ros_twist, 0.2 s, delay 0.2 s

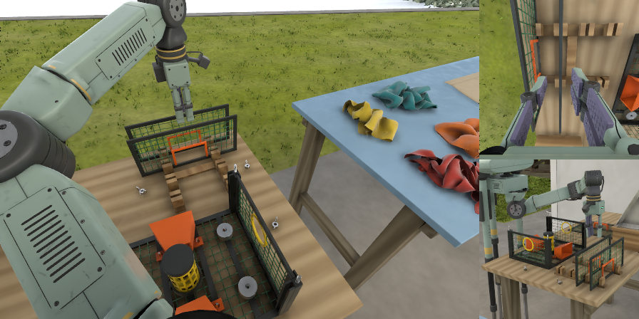R 790 -113 212, 5 0 -100, -100 1 -5, 36. Base. Head -24 44. Camera 231 -34 550, 66 -29 -69, -41 -91 0

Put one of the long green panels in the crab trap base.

twist: {linear: {x: 0.003, y: 0.004, z: -0.086}, angular: {x: 0.00, y: 0.00, z: 0.00}}
gripper: {position: 0.036}
cmd_vel: {linear: {x: 0.000, y: 0.000}, angular: {z: 0.00}}
head: {pan: 0.00, tilt: 0.00}
